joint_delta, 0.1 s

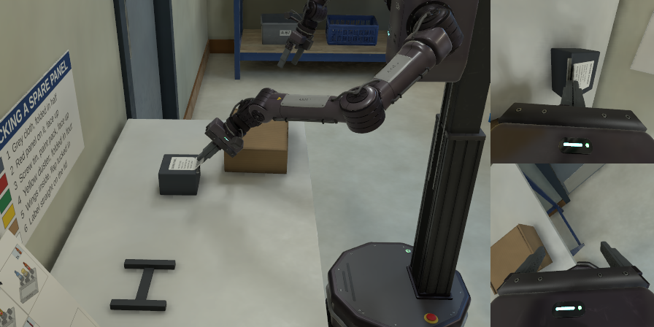R joints 112 91 -116 130 -66 -19 -25, 427 -342 999, 42 0 -91, -45 -87 -21, 110. L joints 56 40 -73 79 -28 -40 5, 694 198 895, 71 0 -71, 71 0 71, 0. Torso joints 781. Base. Camera 514 1660 1714, 3 -87 -50, -100 -3 0

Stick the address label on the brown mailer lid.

L500500500500500500500499 B500500500
